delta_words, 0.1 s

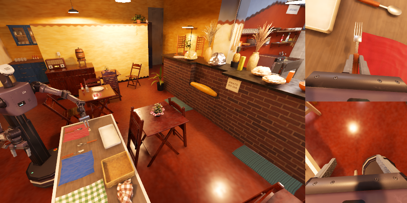R -1126 937 758, 0 98 -21, -100 0 -3, 110. L -783 1004 1214, 26 91 -33, -78 0 -63, 15. Base. Camera 1065, -1 49 87, 100 1 0

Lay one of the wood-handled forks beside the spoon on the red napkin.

R right 0 tipaway 0 L left 19 near 4 ccw 8 close 5 B500500500
